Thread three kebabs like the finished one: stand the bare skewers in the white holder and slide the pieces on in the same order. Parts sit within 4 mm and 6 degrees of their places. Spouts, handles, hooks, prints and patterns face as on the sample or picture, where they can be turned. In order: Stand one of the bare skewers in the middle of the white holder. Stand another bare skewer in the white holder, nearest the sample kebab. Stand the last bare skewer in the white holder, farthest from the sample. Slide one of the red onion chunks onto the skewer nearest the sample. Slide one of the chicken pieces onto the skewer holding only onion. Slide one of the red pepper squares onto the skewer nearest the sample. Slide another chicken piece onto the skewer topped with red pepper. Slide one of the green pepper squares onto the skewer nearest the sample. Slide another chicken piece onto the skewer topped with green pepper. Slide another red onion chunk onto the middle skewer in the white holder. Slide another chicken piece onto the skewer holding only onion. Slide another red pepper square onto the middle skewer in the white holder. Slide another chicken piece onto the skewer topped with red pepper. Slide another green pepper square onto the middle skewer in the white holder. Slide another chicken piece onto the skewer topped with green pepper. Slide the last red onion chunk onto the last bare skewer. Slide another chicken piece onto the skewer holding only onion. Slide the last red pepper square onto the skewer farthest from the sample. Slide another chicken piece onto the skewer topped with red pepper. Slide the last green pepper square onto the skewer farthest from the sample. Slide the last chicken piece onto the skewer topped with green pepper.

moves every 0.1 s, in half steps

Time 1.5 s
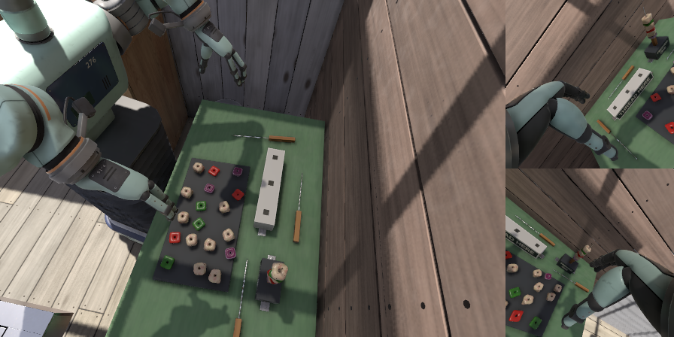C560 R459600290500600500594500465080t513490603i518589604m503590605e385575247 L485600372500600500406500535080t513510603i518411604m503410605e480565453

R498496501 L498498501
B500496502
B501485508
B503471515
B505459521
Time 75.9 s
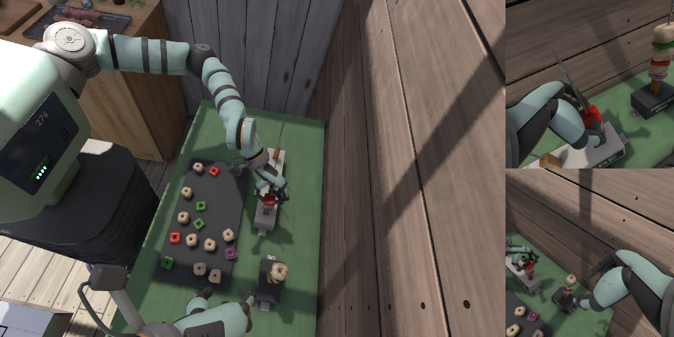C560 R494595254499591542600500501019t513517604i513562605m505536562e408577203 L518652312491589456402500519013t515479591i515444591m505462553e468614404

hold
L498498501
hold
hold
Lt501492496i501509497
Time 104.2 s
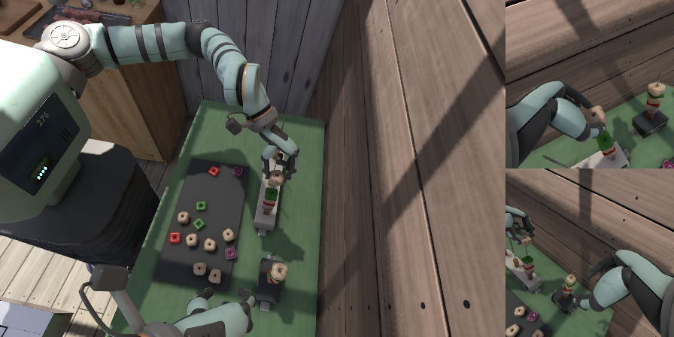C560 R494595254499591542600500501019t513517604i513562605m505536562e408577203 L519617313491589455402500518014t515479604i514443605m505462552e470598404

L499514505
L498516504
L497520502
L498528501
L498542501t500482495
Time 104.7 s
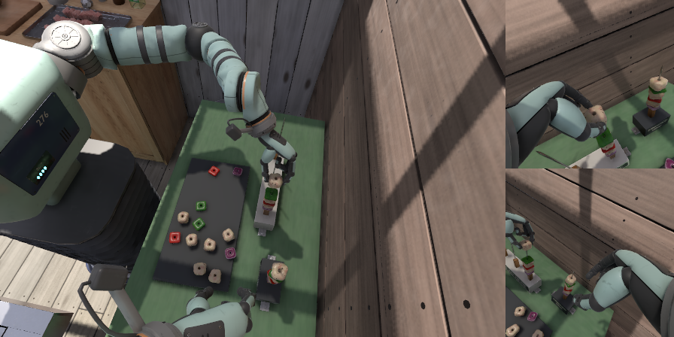C560 R494594255500591542600500501019t513517604i513562605m505536562e408577203 L519623314492589455402500518013t516478604i514443605m505462552e469601405

L498556501
L498560501
L498556501
L498542501
L498528501
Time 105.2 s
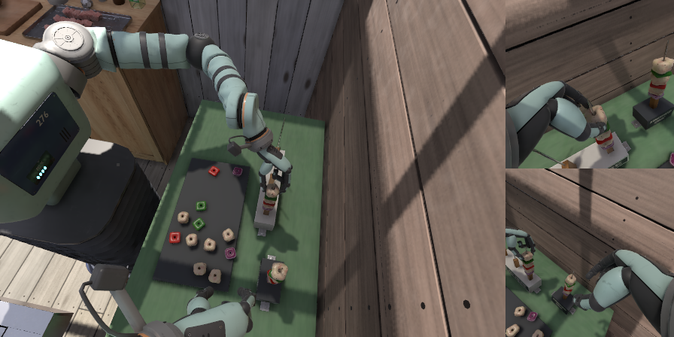C560 R494595255499591542600500501019t513517604i513562605m505536562e408577203 L519636314492589455402500518013t515479604i514443605m505462552e468609406

L498514501
Lt498481494
hold
hold
Lt499483495i501515496
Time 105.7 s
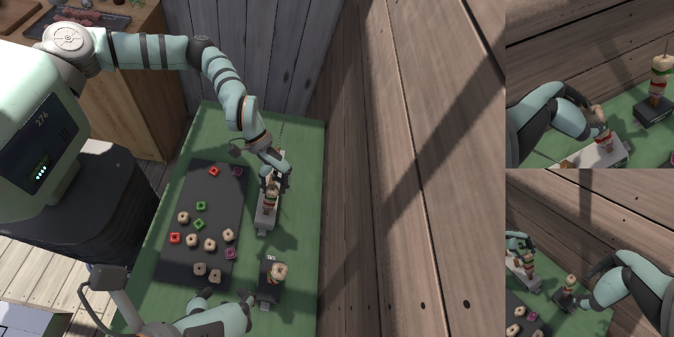C560 R494595254500591542600500501019t513517604i513562605m505536562e408577203 L519637314492589455402500518013t515478604i514444605m505462552e468609406

Lt498493499i499504500m500501502
Lt497511503i498486503m500501504
Lt498526501i499472500m500500506
L497500502t499530499i500473498m500501507
Li500482496m500501506
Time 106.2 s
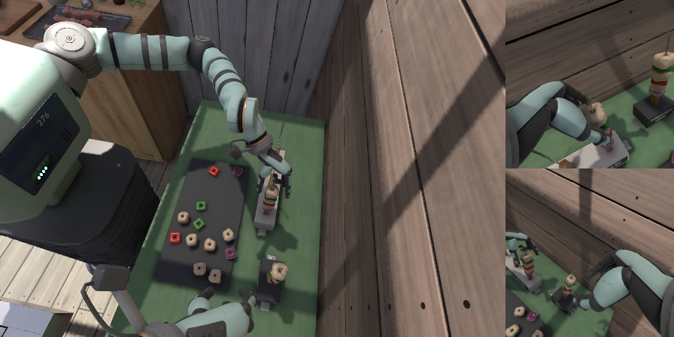C560 R495595254499591542600500501019t513517604i513562605m505536562e408577203 L519638314491589455402500518046t513499606i512419606m505463559e468610406

Lt500511497
Li500495498
hold
hold
Lt500501500
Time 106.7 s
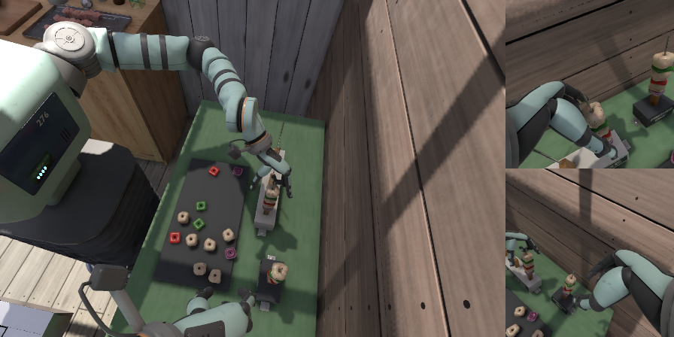C560 R494595254499591542600500501019t513517604i513562605m505536562e408577203 L518638314492589455402500518058t513510603i513415605m505464562e468610406

hold
hold
hold
hold
hold
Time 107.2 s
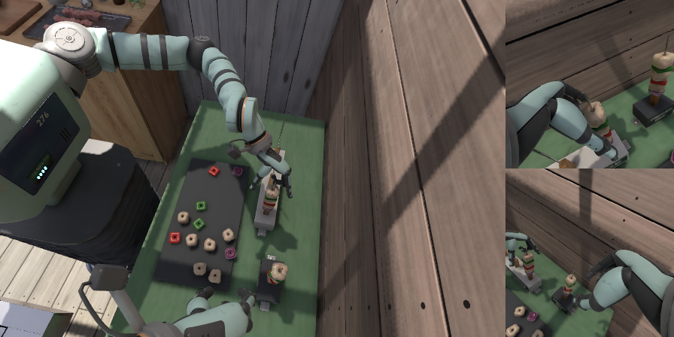C560 R494595254499591542600500501019t513517604i513562605m505536562e408577203 L518638314492589455402500518059t513511603i513415605m505464562e468610406

hold
hold
hold
hold
hold
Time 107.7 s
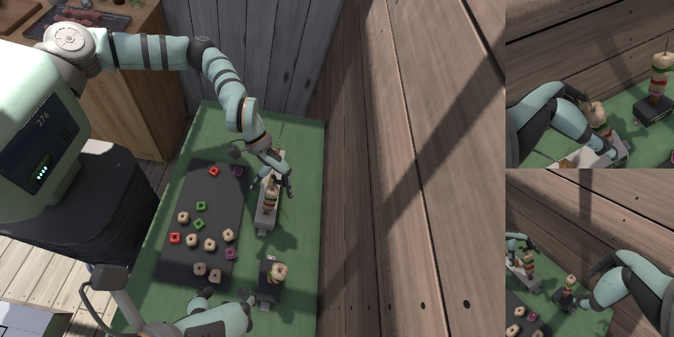C560 R494595254499591542600500501019t513517604i513562605m505536562e408577203 L518638314492589455402500518059t513511603i513415605m505464562e468610406

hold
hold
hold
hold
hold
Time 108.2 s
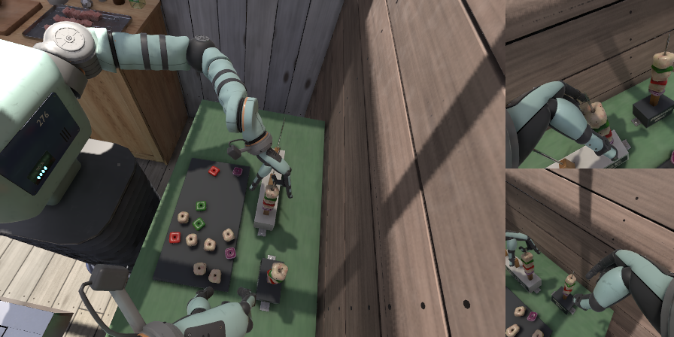C560 R494595254499591542600500501019t513517604i513562605m505536562e408577203 L518638314492589455402500518059t513511603i513415605m505464562e468610406

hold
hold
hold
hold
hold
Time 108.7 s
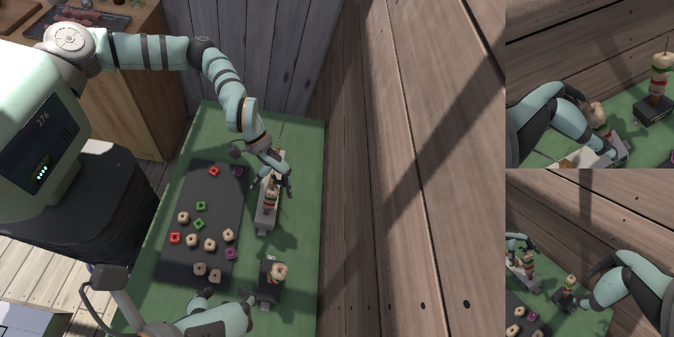C560 R494595254499591542600500501019t513517604i513562605m505536562e408577203 L518638314492589455402500518059t513511603i513415605m505464562e468610406

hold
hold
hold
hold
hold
